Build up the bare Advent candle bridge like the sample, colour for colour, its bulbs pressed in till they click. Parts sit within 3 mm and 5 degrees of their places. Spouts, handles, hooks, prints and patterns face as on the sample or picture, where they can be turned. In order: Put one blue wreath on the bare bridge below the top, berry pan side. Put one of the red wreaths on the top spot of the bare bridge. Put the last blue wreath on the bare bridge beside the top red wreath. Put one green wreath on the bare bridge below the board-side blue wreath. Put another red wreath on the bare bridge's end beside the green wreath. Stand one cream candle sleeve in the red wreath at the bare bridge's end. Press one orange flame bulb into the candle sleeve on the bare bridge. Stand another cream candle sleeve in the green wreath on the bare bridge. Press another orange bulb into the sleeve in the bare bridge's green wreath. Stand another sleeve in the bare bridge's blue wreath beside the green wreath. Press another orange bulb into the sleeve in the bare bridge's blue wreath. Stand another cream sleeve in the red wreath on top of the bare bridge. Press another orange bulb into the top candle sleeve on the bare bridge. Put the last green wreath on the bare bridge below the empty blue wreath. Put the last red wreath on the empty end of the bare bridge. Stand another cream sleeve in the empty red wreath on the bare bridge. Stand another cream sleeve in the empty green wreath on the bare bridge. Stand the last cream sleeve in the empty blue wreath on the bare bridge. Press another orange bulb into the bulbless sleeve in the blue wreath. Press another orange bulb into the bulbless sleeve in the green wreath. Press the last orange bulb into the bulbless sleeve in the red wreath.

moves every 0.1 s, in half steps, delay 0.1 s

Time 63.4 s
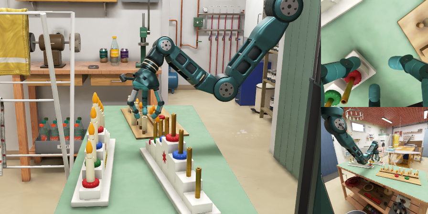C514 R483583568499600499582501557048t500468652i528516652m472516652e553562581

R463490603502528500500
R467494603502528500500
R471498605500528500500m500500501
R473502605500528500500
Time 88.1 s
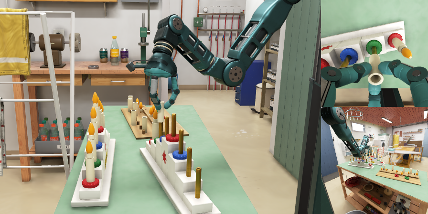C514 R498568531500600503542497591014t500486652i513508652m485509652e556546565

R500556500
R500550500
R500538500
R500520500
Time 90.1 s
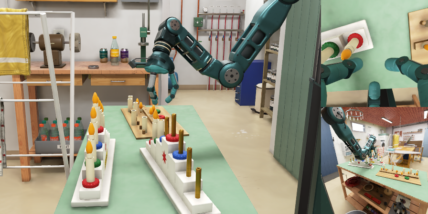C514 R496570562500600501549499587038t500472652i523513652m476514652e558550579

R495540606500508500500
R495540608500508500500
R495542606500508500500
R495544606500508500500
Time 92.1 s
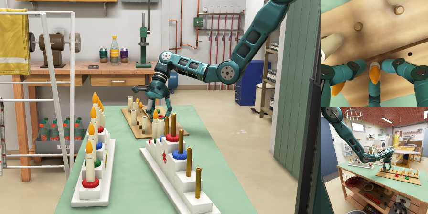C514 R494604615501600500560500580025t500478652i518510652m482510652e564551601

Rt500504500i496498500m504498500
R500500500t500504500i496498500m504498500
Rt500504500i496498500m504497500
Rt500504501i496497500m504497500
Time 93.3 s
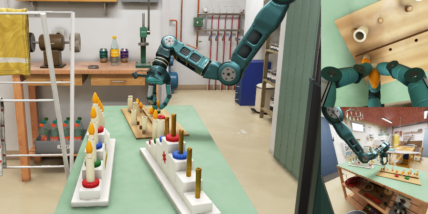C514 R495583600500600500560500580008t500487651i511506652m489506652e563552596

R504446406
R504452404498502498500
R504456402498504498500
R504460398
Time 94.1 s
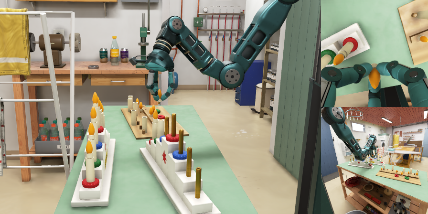C514 R496567561500600500563499578008t500487651i511506652m489506652e559551580

R505484394498502500500
R504496398498502500500
R504508406
R504520432500502502500
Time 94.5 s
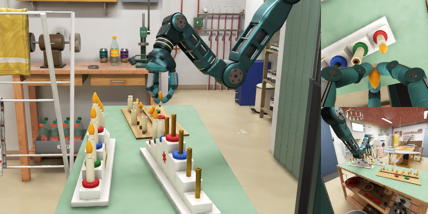C514 R497565539501600500564499576008t500487651i511506652m489506652e557548569

R503526460
R502520484
hold
hold
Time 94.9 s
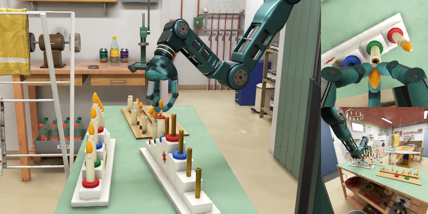C514 R498569531500600500565500576008t500487651i511506652m489506652e559549565

hold
R500508502500500496500
R502514502502500494500
R502518502502500494500
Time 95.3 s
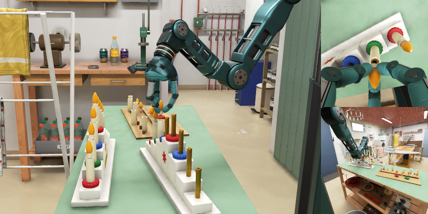C514 R498570531502600500565499576008t500487651i511506652m489506652e559549565

R500520502
R500524502
R500524500
R500528500
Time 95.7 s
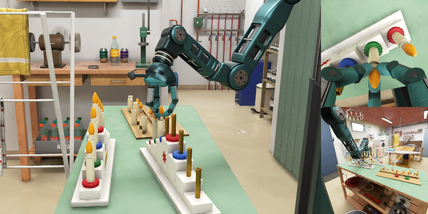C514 R498574531503600501565497576008t500487651i511506651m489506652e560549566

R500536500
R500538500502500498500
R500534500
R500526500
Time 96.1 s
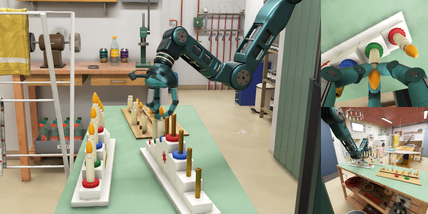C514 R498575531501600500565499576008t500488650i511506651m489506651e561550566

R500516502
R500510502
R500504502
R500502502
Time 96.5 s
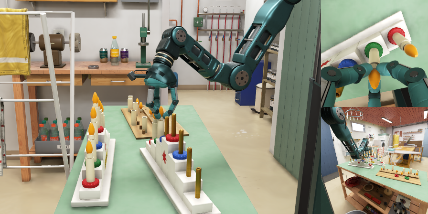C514 R498574531503600501565497576008t500487650i510506651m489506651e561550566

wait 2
R500502500t500510495i486492492m515492492
R500500500t500501500i499500500m501500500
R500498500t500499500i501500500m499500500
R500494502t500499499i501500499m499501499
R500472502500502500500t500498499i501501499m499501499
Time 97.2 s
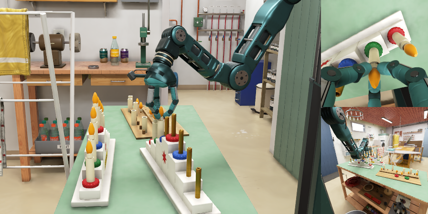C514 R498574531503600502565497576012t500485651i512507652m487507652e560550566

R498446502500504502500t500498499i502501499m498501499
R494422508500506502500t500491500i509505500m492505500
R490418518500508500500t500491501i509505501m491505500
R477434537498510500500m493504501
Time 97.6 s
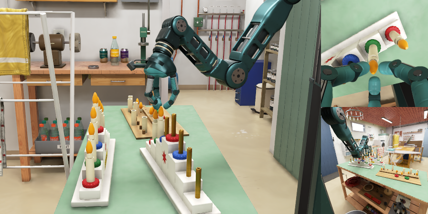C514 R498564532502600501567498574020t500481651i515509651m484509651e556547564

R467458555498510500500t500497501i504502501
R456486575500508500500
R452504589500506502500
R452520595500506502500
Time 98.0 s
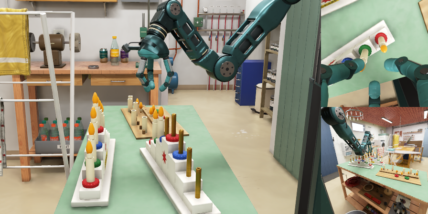C514 R491555543502600500572498570035t500474652i522513652m478513652e549542568

R454528597500506502500
R458534597
R460538595500504500500
R464540595500504502500
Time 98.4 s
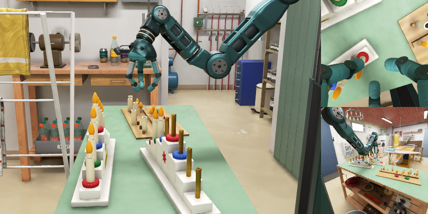C514 R481560563501600500574499567036t500474652i523513652m478513652e546542579

R468542595500504502500
R472544597
R476544597502502502500
R480548598502502502500
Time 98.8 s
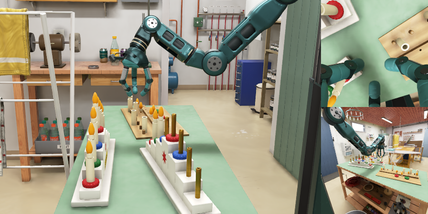C514 R473570586501600500576500565036t500474652i523513652m478513652e545540592

R482548596500502500500
R484548596500504500500
R488548596
R492552596
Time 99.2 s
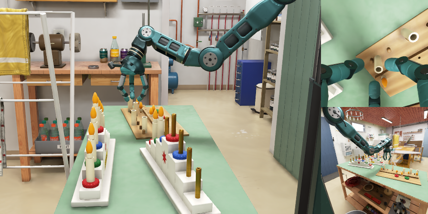C514 R470580607501600500578499563036t500474652i523513652m478513652e544537601

R494552588
R498548564
R501540536500502502500
R502522516
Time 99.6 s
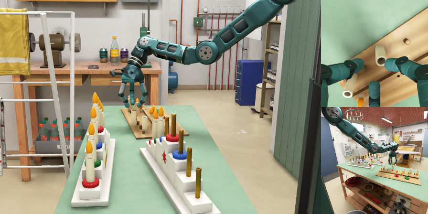C514 R469590622501600499578500563036t500474652i523513652m478513652e543533608

R500508504
hold
R500500498
R500502498t500502500i498499500m502499500
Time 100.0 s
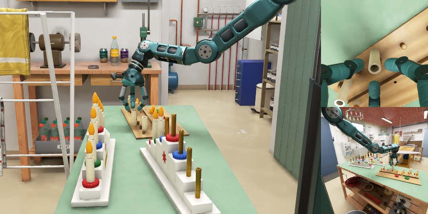C514 R469593624500600500578500562036t500474652i523513652m478513652e543533609

R500514500t500504500i496498500m504498500
R500526500t500505500i496498500
R500528500t500504500i496497500m504498500
R500524500t500504500i496497500m504498500
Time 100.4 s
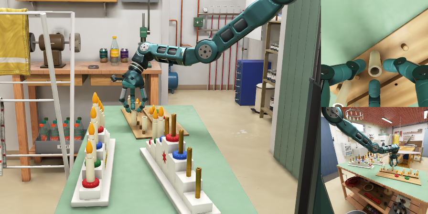C514 R469596624500600500578500562029t500477652i520511652m480511652e543533609

R500514500t500504500i496497500m504498500
Rt500504500i495497500m504498500
Rt500504500i495497500m504498500
R500496498t500504500i499500500m500500499
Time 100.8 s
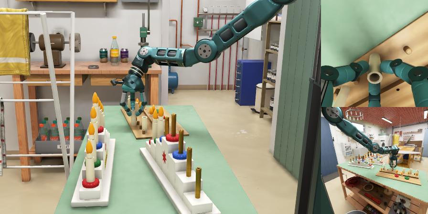C514 R469599624500600500578500562019t500482652i515509653m484509653e542532609

R502476492500498500500t500502499i496497498m504498498
R506454480t500507496i489494493m511494494
R515436456500494500500t500511494i483490490m516491491
R522430433500492500500t500512494i483490490m517490491
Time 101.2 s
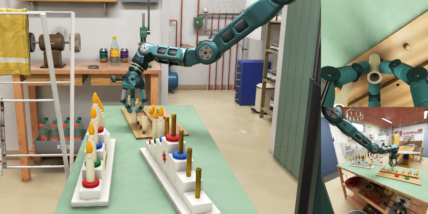C514 R469594622500600500578500563016t500484652i514508653m485509652e544534608

R526432417500490498500m516491491
R528438409500488498500
R528442407500488498500
R528446405500488500500
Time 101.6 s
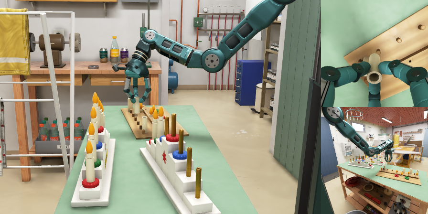C514 R474580606500600500573500568015t500484652i513508652m486508652e548541600

R528450405500488500500
R530452403498488498500
R530454403498490498500
R530456401500488498500
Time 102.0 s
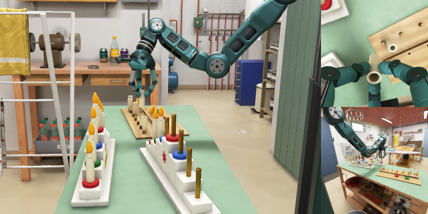C514 R481567583500600500566500575015t500484652i513508652m486508652e549544588

R530460401500488498500
R530460399498488500500
R532462399498488500500
R532464399500488500500
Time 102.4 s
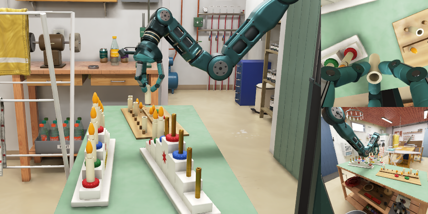C514 R487560565500600500560500580015t500484652i513508652m486508652e549544581

R530466399500488498500
R530468399498488498500
R533472397498486500500
R533476397500486500500
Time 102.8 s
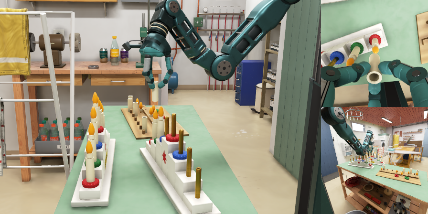C514 R494553543500600500553500585015t500484652i513508652m486508652e548542569

R530482399500488500500
R530494405500490500500
R522508429498492500500
R513520458498494500500
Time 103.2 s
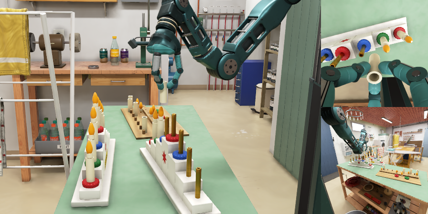C514 R501549521500600501545499589015t500484652i513508652m486508652e549539557

R506516484
R502506498
hold
hold
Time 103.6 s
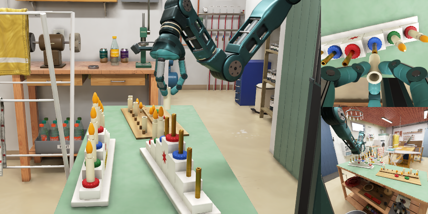C514 R503552516500600500542500591015t500484652i513508652m486508652e552540555

R500510500
R502520500500500502500
R502524502
R502522502
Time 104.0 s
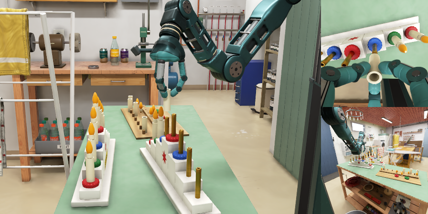C514 R503555516499600500542500591015t500484652i513508652m486508652e553542556

R500522502
R500524500
R500532500
R500540500
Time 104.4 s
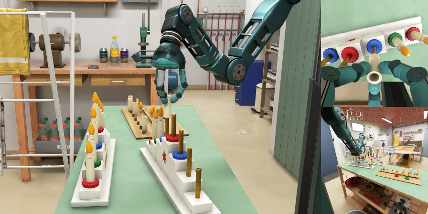C514 R503559516499600500542501591015t500484652i513508652m486508652e555543557

R500550500
R500556500
R502550500t500512494m515491492
R500538500498500502500
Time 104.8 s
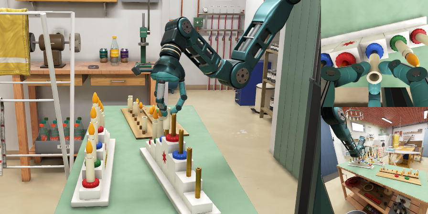C514 R503570516499600500542500591015t500484652i513508652m486508652e560548559

R500520500
R500506500
hold
hold
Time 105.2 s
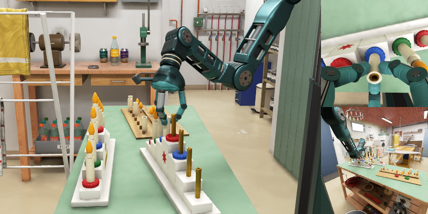C514 R503574516499600499543501591015t500484652i513508652m486508652e561549560

R500502500t500506497i492495496m508495496
R500498500t500501500i499500500m501500500
R500478502t500499500i501500500m499500500
R500452504t500498500i501501500m499501500
R496436510t500498499i501501499m499501499
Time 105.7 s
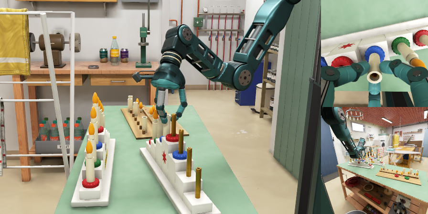C514 R503570516498600499542502591019t500482652i515509653m484509653e560548560

R489432522500502498500t500498499i502501499m498501499
R481450544t500491500i508504500m493504500
R476474563500504500500t500490500m492504500
R472500581500506500500t500493500
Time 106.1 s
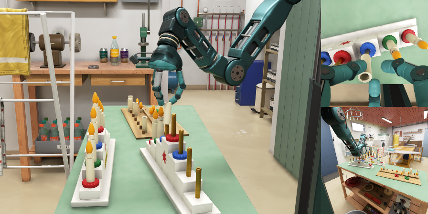C514 R500560522499600499543501590030t500476652i519511652m480512652e555544560

R474520593502506498500t500498500i503502500m498501500
R476532599502506498500t500501500
R480538600500506500500
R486542598500506500500
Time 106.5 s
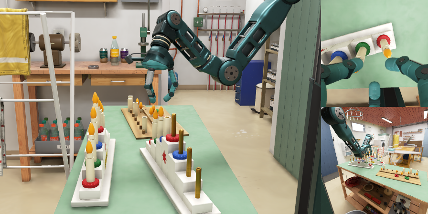C514 R494565545499600499548501588038t500472652i524514652m476514652e554547572

R490542596502506500500
R494542596502506500500
R498544596500506500500
R502546596500506500500
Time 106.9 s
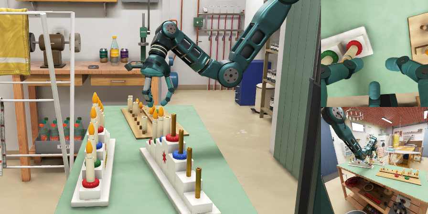C514 R493574565499600499552501585038t500472652i524514652m477514652e559551582

R506548596502506500500
R510546596502506500500
R514546594500506500500
R516548590500504500500
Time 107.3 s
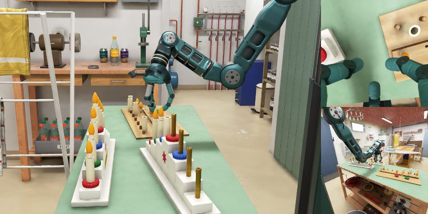C514 R495584586500600499556501583038t500472652i524514652m477514652e564553590

R518550582502504498500
R515544558
R509536534502502500500
R504522514
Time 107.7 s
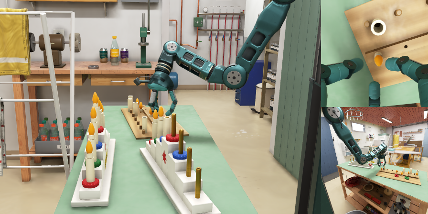C514 R498594599500600500557500582038t500472652i524514652m477514652e568555594

hold
hold
hold
hold
R500516500t500502500i498499500m501499500
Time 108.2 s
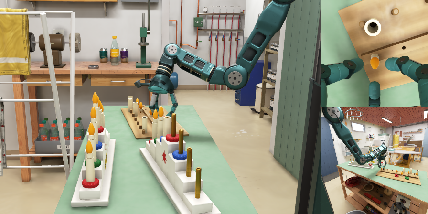C514 R498595600500600500557500582038t500472652i524514652m477514652e568555594

R500532502t500504500i496498500m503498500
R500538502
R500534500t500504500i496498500m503498500
R500530500t500504500i496498500m503498500
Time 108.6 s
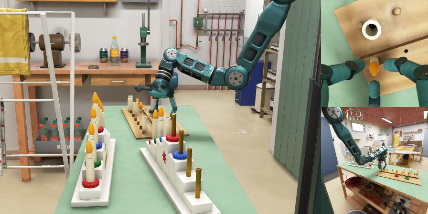C514 R498600600500600500557500582032t500476652i521512652m479512652e569555594

R500524500t500504500i496498500m503498500
R500514500t500504500i496498500m503498500
Rt500504500i496498500m504498500
Rt500504500i496498500
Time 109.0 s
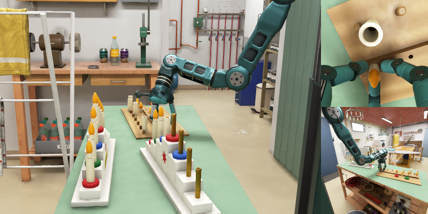C514 R498605600500600500557500582023t500481652i517510652m482510652e570555594

Rt500504500i496497500m504498500
Rt500504500i496497500m504498500
Rt500504501i495497500
Rt500500499i498499499m501499499
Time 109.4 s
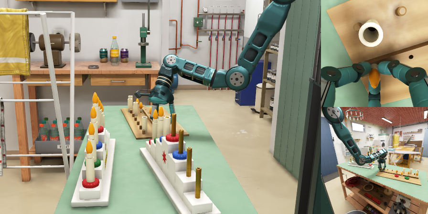C514 R498605600500600500557500582014t500485652i512507653m486508652e570555594

R500496500t500508495i488493492m512493493
R500476498t500517490i478487484m522487485
R500450492t500522487i473484479m527484480
R501426472
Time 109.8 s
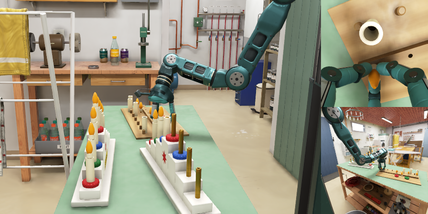C514 R498603600500600500557500582009t500487651i510506652m488507651e570555594

R503414448t500520488
R504416430500498500500
R504424420
R504434412498496498500
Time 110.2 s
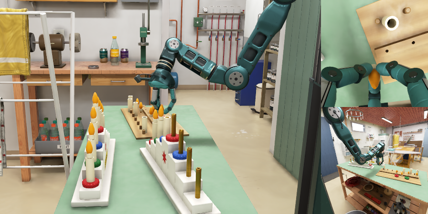C514 R498586590499600500557500582008t500488651i510506652m488507651e567555591

R506440406
R506446404
R504448402500498500500
R506452400500496500500
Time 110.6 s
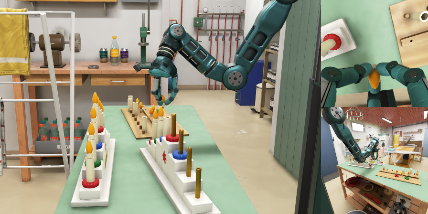C514 R499572568500600500555500583008t500488651i510506652m488507651e562552582

R506456398500496500500
R507462396498496500500
R505464394498496500500
R507470394
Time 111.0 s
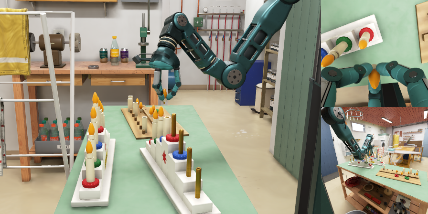C514 R501563546500600500553500585008t500488651i510506652m488507651e557549571

R507476394500498500500
R507488396500496500500
R504498402
R504514430
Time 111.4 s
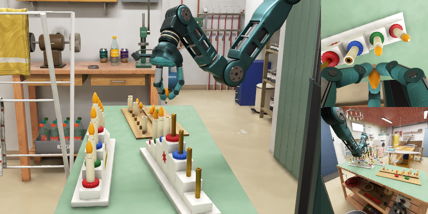C514 R502559526500600501551499586008t500488651i510506652m488507651e555545561

R503524460498498502500
R502518486
R500506498
hold
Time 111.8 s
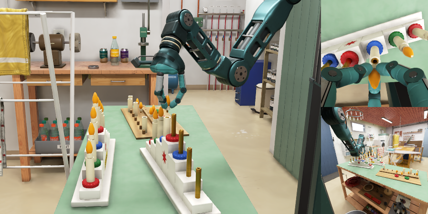C514 R503562516500600500550500587008t500488651i510506652m488507651e557545557

hold
R500508500504500500500
R500516502506500500500
R500520502
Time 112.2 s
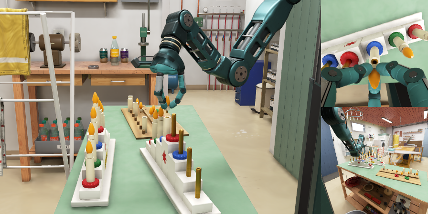C514 R502563516500600501550499587008t500488651i510506652m488507651e557545557

R500520500
R500522500
R500526500
R500530500
